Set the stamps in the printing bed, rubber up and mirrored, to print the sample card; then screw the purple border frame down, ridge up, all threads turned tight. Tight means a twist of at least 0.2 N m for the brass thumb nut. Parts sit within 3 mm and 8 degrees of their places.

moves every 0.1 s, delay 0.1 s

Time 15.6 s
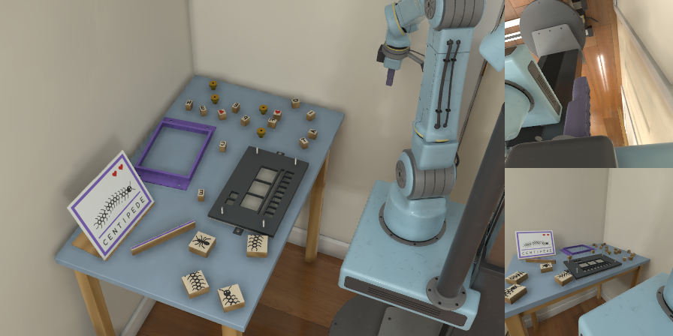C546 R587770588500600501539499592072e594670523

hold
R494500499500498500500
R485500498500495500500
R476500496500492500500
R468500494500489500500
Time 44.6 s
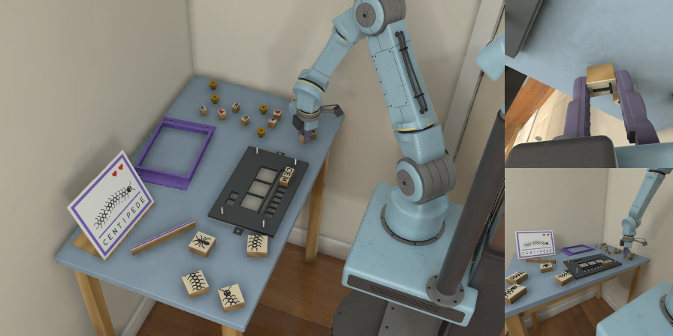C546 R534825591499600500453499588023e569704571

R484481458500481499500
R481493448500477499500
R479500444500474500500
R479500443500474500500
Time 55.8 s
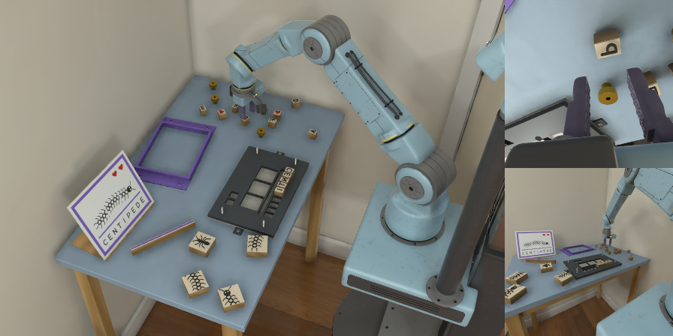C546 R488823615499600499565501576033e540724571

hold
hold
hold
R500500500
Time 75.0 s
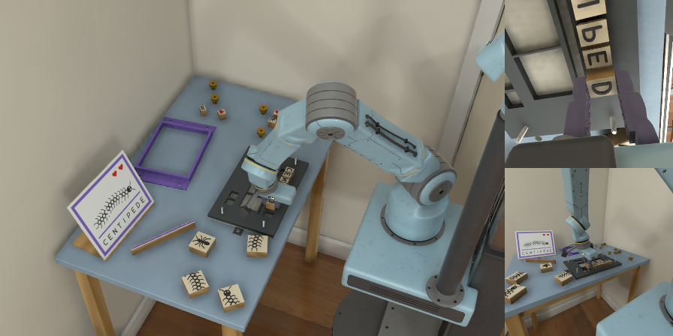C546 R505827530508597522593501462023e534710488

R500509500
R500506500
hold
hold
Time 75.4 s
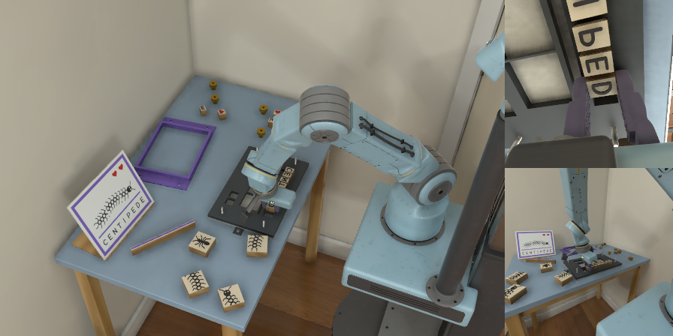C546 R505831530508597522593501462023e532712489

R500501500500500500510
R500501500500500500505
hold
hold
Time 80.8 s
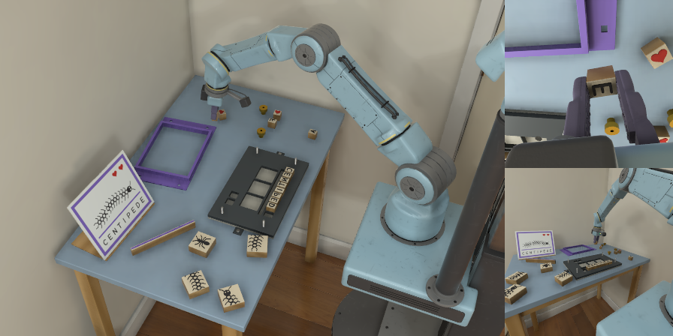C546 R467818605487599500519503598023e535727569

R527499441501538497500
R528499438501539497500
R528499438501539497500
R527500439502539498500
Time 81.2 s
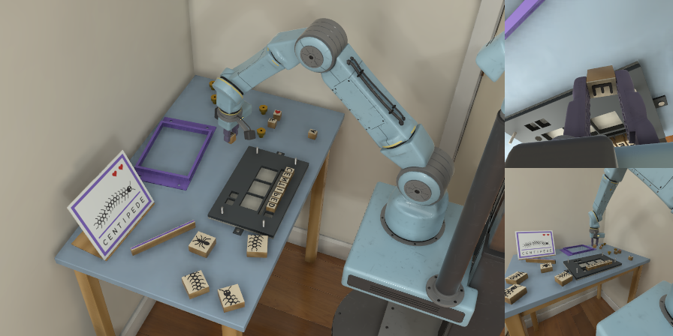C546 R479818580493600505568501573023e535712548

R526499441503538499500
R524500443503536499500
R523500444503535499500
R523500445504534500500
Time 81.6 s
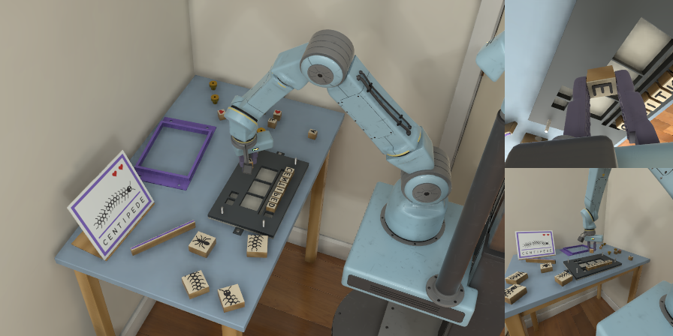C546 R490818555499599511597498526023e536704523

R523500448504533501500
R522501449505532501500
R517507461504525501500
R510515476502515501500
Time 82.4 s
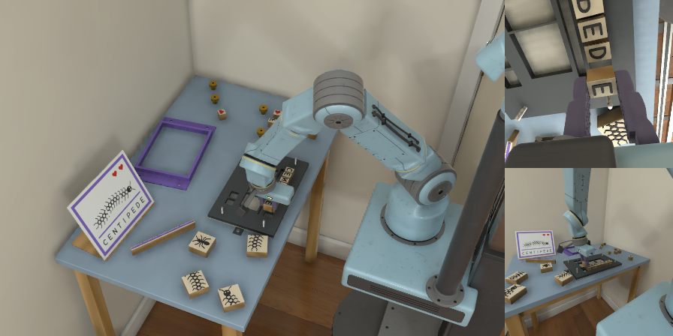C546 R503823525507598517593500462023e538705492

R499501500
R500507499
R500514500499500501500
R500514500
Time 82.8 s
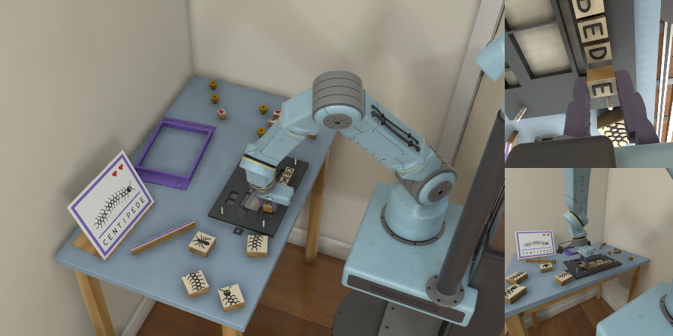C546 R503824525506598517593500462023e537706492

R500511500
R500510499
R500509500
R500506500
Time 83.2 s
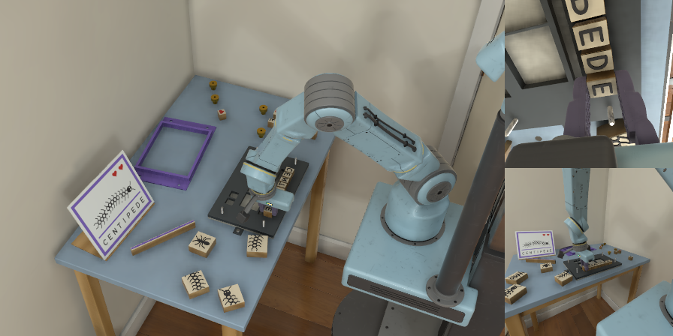C546 R503829525506599516593501462023e533709493

hold
hold
R500501500500500500510
R500501500500500500505
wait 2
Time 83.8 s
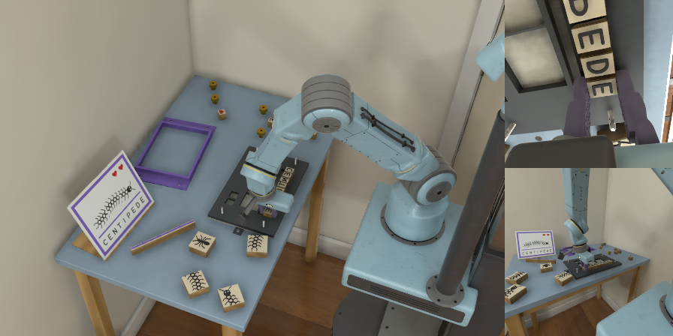C546 R503831525506599516593501462023e533709494

hold
hold
R500493500
R499480500
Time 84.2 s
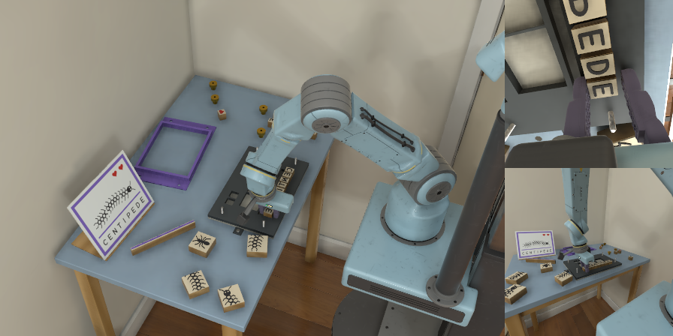C546 R503831525506599516593501462028e532709494

R494475489499497500533
R485479468498491499500
R478488450496486499500
R475496442495483499500
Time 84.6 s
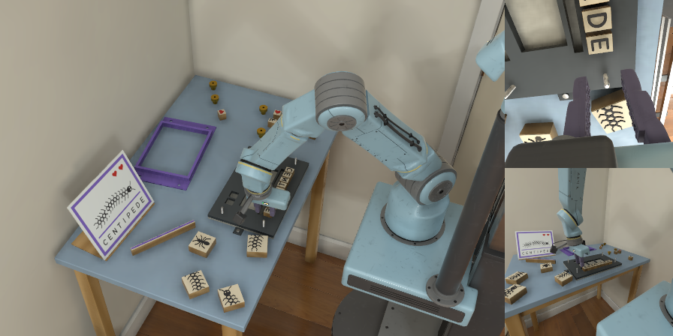C546 R499822516505599514596499471028e539705490

R474501439495482500500
R473502437495482500500e496509485
R473502437495482500500
R473502437495482501500
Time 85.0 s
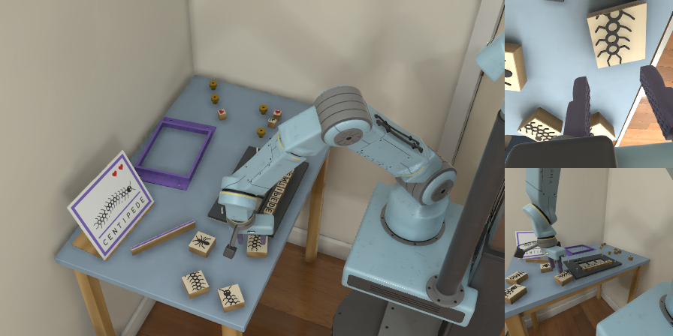C546 R488821489503600508600497497051e539708482

R474502436495482501500
R475502441495483501500
R479506451496486501500
R487512469497491501500
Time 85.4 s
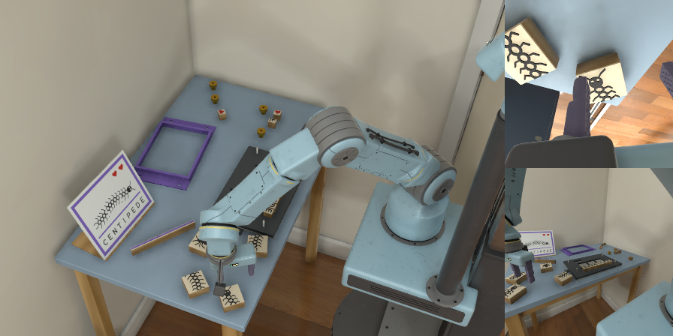C546 R477822463501600502597499523061e535714475

R494512485498495501500
R497506495
hold
hold
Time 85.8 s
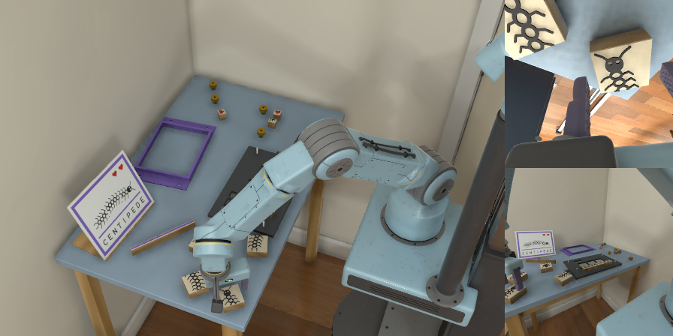C546 R474826456500600500596501529061e532719472

R500500501
R502503500500499500500
R504509498500497500500
R505513497
R504514499
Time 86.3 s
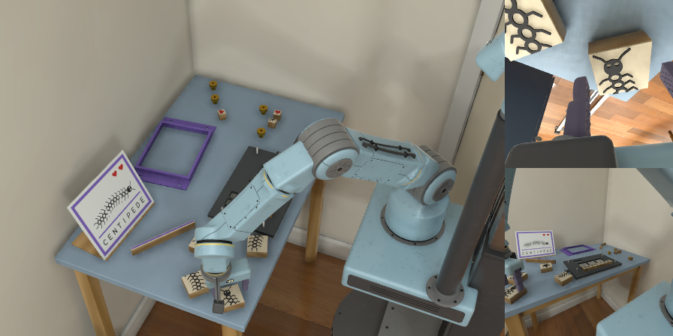C546 R475827456499600499595501531061e532720472

R502510501500500500460
R500505501500500500460
R500501500500500500460
R500500500500500500490
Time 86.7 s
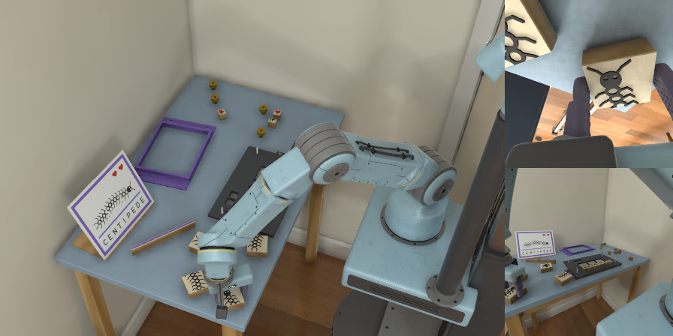C546 R476832456499600499595501532051e531722471

R500500500500500500490
R500500500500500500490
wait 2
R500493500
R500482500
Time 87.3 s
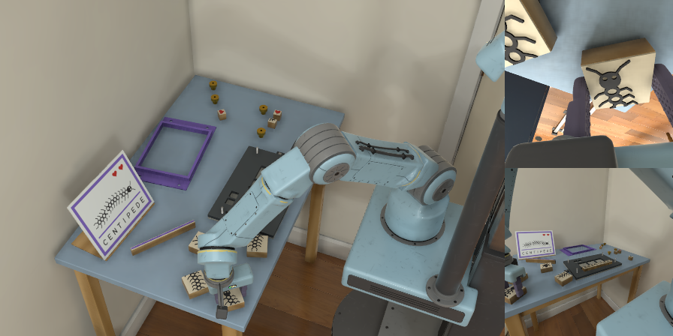C546 R476832456499600499595501532051e531722471

R503473508500493500500
R507469521500480500500
R511475536500468500500
R514487546500459500500
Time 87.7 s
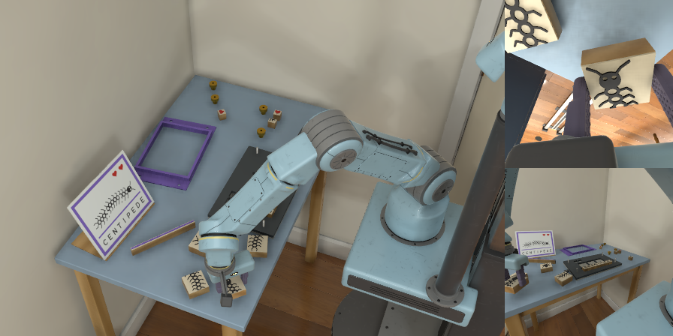C546 R478822460499600499590501544051e535714476

R516497551501454499500
R516500552501453499500
R517500551500453499500
R517500552500453500500
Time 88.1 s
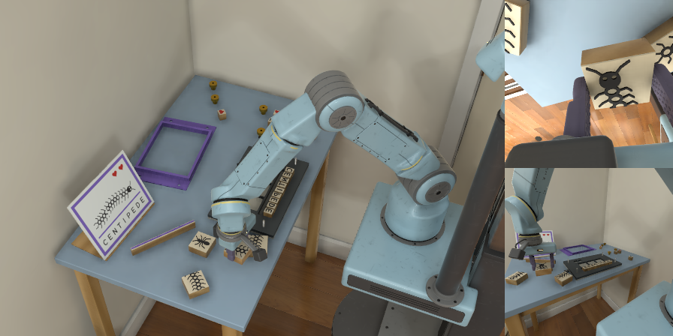C546 R484818481499600500544501590051e536706495

R516500551500454500500
R516500551500453500500
R517500553500452499500
R517499552500453500500
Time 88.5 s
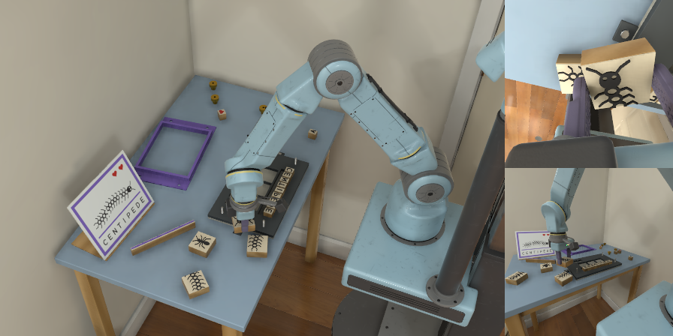C546 R491819504499600499475500597051e538702516

R516500550500454500500
R516501550500455500500
R513505541500463500500
R508512525500477500500
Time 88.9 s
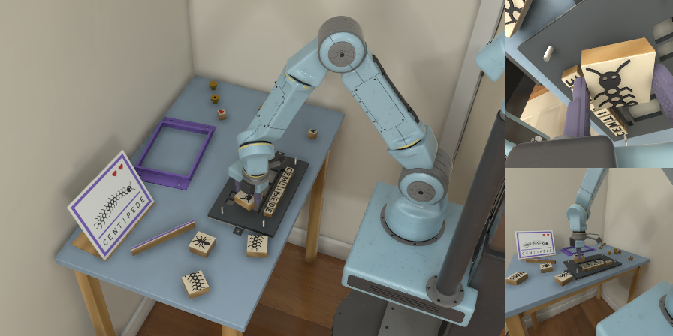C546 R498819526499600500419500558051e544700535

R503513511500489500500
R501506504500496500500
hold
hold
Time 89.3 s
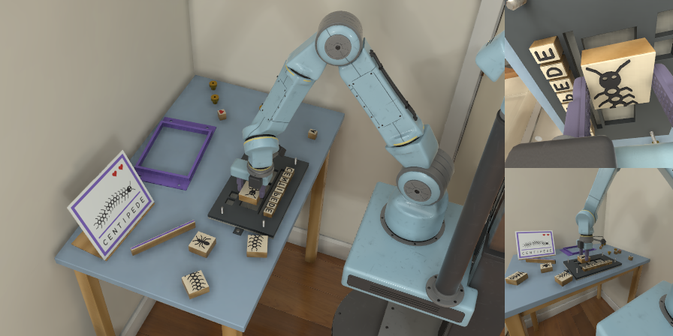C546 R500823533499600499408500538051e543703542

hold
R500508499
R499514499
R499514499
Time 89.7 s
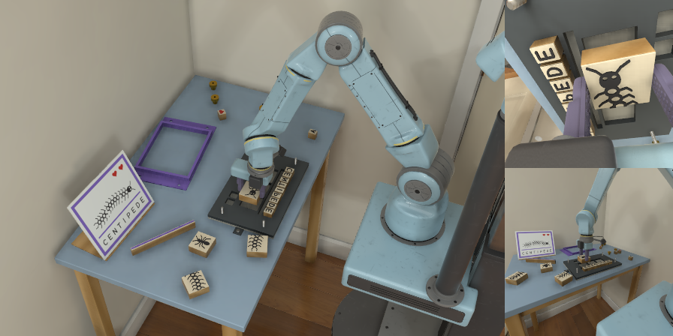C546 R500824533499600500408500539051e542703541

R500510500
R500510500
R500509500
R500505500
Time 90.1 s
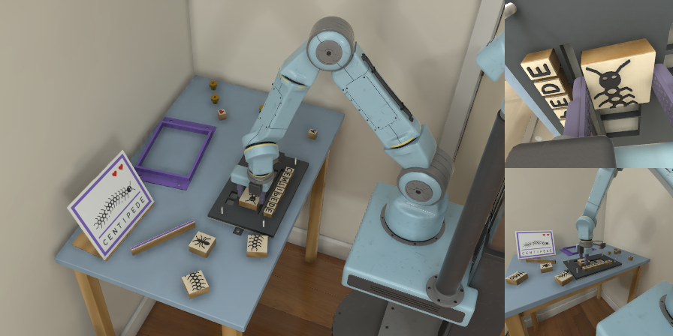C546 R500829533499600499408500539051e538706541

hold
hold
R500501500500500500510
R500501500500500500505
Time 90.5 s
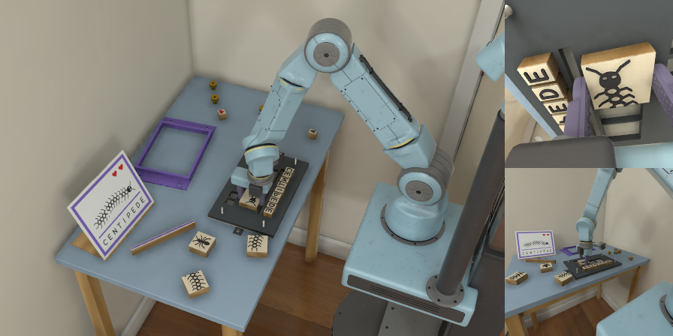C546 R500830533499600500408499539051e538707541

hold
hold
R500494500
R501482500
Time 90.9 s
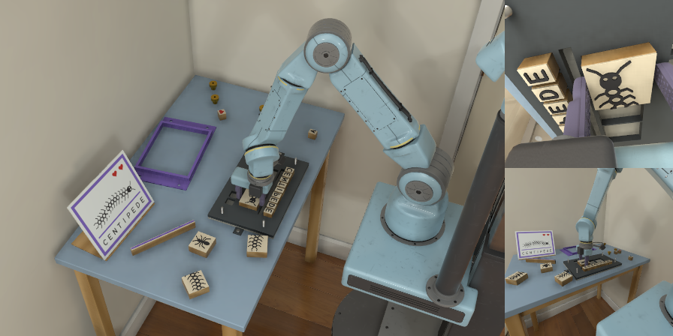C546 R500830533499600499408500538056e537707541

R496476489500496500505
R485480470501489500500
R474489454501484500500
R470496446500481500500
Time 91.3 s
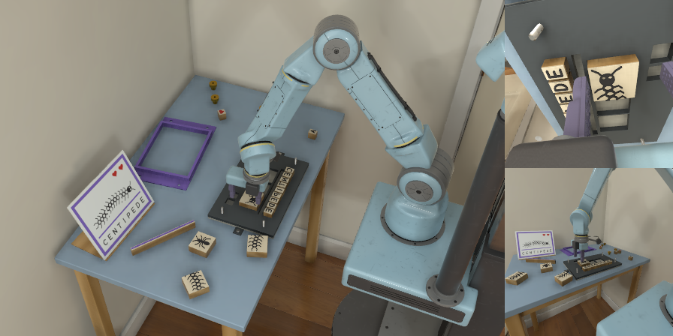C546 R496822524499600500404499528061e541703538

R470500444500480500500
R469502442500479500500
R469501443500479500500
R469501443500479500500
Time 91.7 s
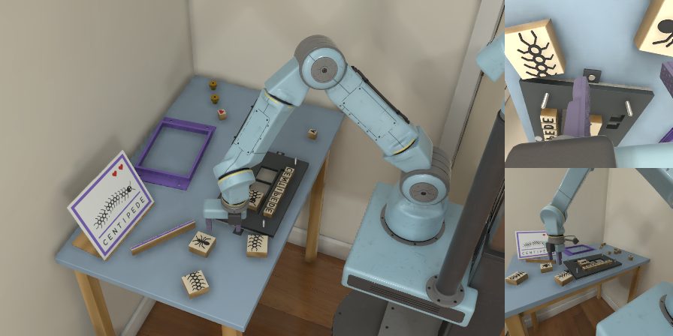C546 R483821500499600500400499498061e532709528

R469502443500480500500
R471503446500481500500
R477506457500484500500
R485511472500490500500
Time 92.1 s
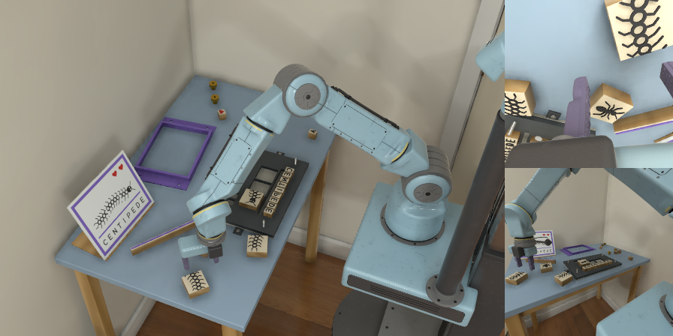C546 R470822476500600500405500469061e521719516

R492511486499495501500
R497506495
hold
hold
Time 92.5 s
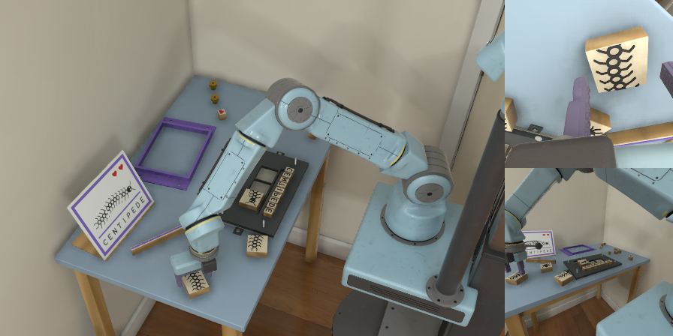C546 R467826471499600500407499462061e517724512

hold
R499506501500498500500
R498512501500495500500
R498514500
R498512499500499500460
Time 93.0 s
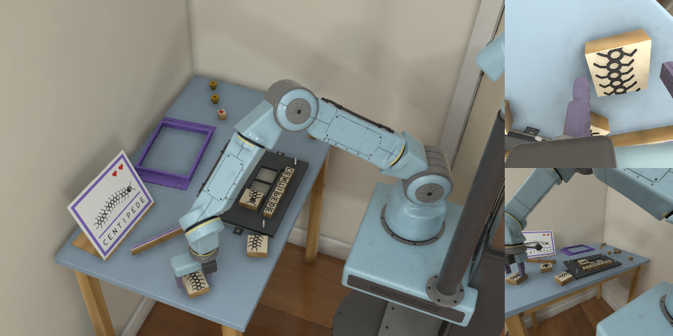C546 R467828471499600500409499459061e516726512

R499507499500500500460
R499503500500500500460
R500500501500500500490
R500500501500500500490
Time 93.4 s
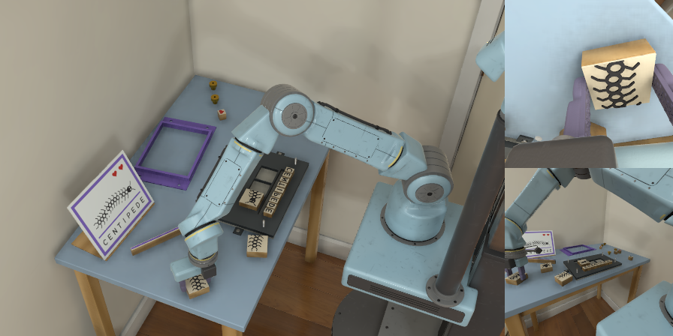C546 R466831471499600500409499459051e514728511

R500500500500500500490
R500498500
R500488500
R500476502500502500500
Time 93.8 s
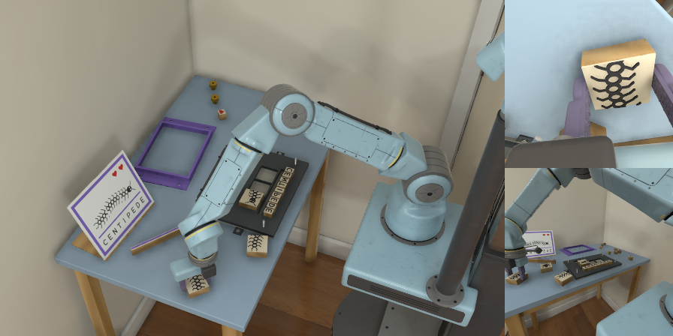C546 R466831471499600500409499458051e514728511

R503469510500514500500
R507471519500528500500
R510481528500539500500
R511493532500545500500
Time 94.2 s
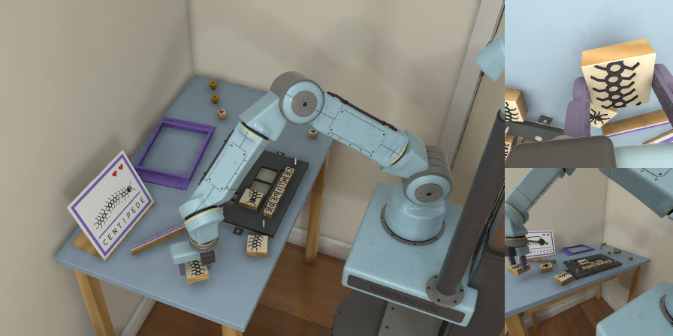C546 R468820475499600500402499478051e520720514

R511499533500547500500
R512500534500549500500
R512500534500549500500
R512500534500548500500
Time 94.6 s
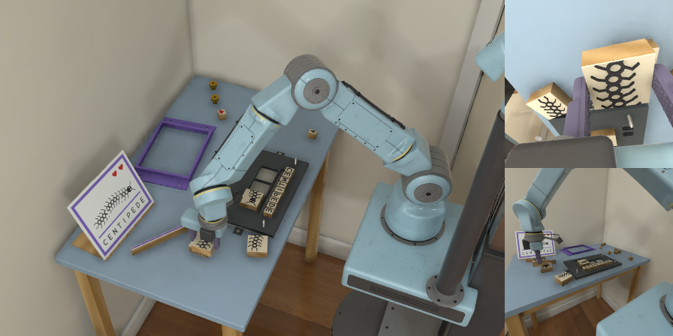C546 R472818489499600500411499546051e527712516

R512499533500547500500
R511499534500547500500
R512500534500548499500
R512500534500548499500
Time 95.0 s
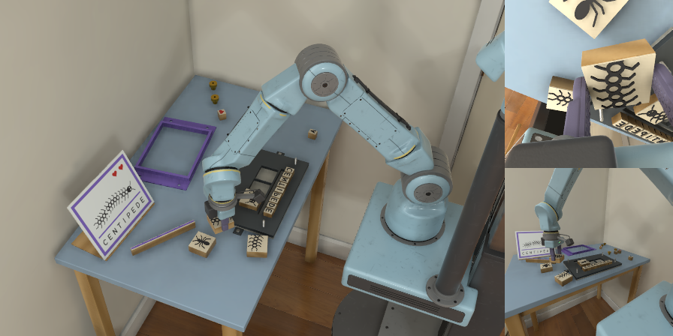C546 R477818504499600499464500593051e532707518

R511500533501548500500
R511499533501548500500
R512499533500547500500
R512500534500548500500
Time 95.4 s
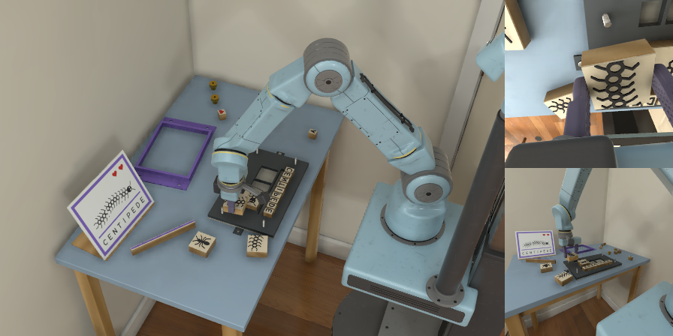C546 R482818518499600500535500594051e535705518

R512500534500548500500
R511499533500547500500
R512499533500547500500
R512500533500547500500
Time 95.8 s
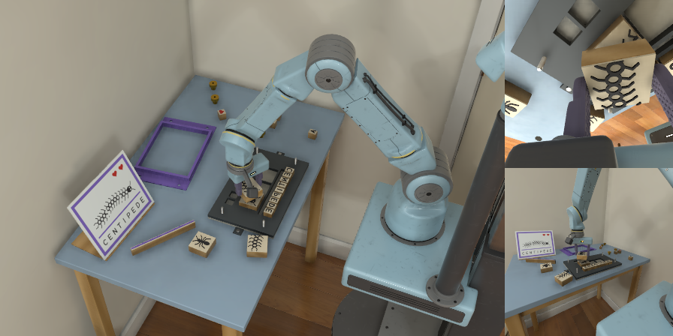C546 R488818533499600500589501547051e537703519

R511501534500547500500
R511503532500545499500
R508509523500533499500
R505515513500518500500
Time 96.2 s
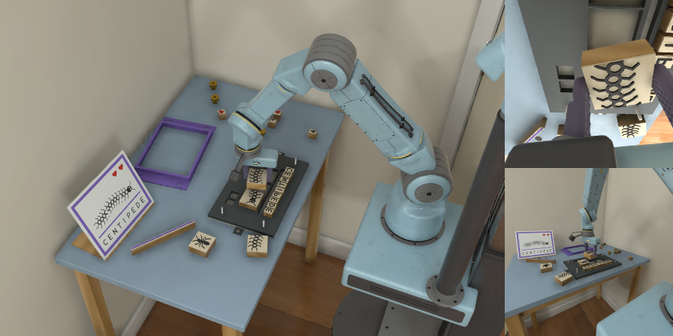C546 R493819547499600500598500479051e536704520

R502512506501507500500
hold
R500499499500500500500
hold
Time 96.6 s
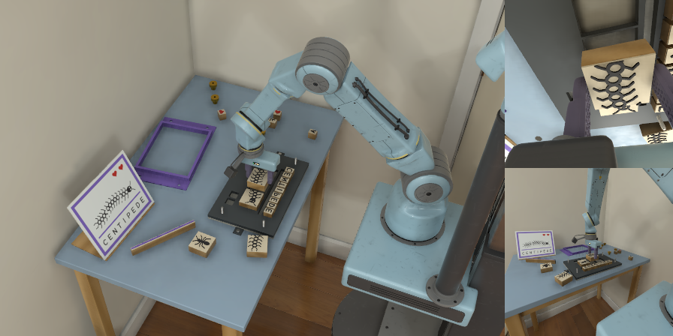C546 R494823551500600500593501462051e533707522

R500501500
R500508500500500500500
R500514501
R500514501
